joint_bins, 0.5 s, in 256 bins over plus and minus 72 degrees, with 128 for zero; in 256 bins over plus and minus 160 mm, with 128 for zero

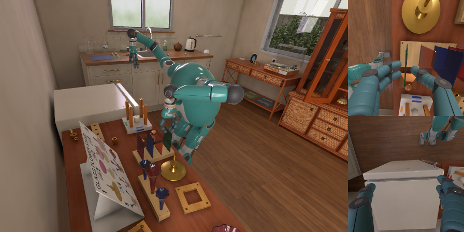R joints 101 119 -45 115 123 -111 -58, 324 -414 330, 0 0 -100, 0 100 0, 126, tips 0 -75 146, 12 74 147, -12 74 147. L joints 124 102 -97 128 -76 82 49, 388 325 156, 0 0 -100, 100 0 0, 19, tips 0 18 145, 12 -18 146, -12 -18 146. Torso joints 406. Base. Camera 818 1030 737, -47 -72 -51, -86 51 8

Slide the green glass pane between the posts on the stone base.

128 128 128 128 128 128 128 255 128 128 128 128 128 128 128 128 128 125 127 127 129 125 124 129 24 128 130 130 128 126 129 128 127 129 128 128 128 128
